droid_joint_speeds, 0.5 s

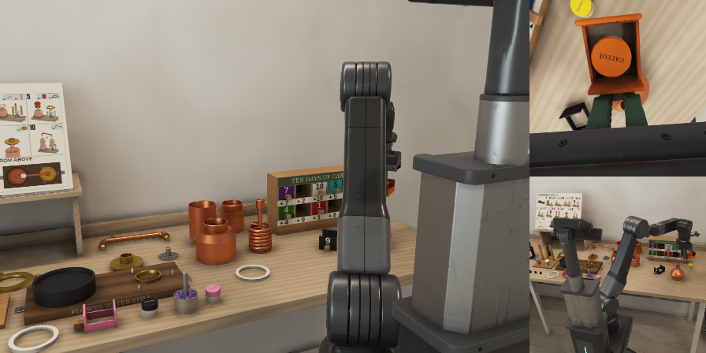R joints 33 42 55 -2 78 23, 543 -397 152, 5 -8 -100, -82 -57 0, 13. Torso joints 312. Base. Camera -522 434 506, 89 -39 -23, -40 -92 0

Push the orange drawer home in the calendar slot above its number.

[-0.29, -0.13, 0.21, 0.08, -0.09, -0.95, 1.00, 0.000, 0.000, 0.000, 0.000]
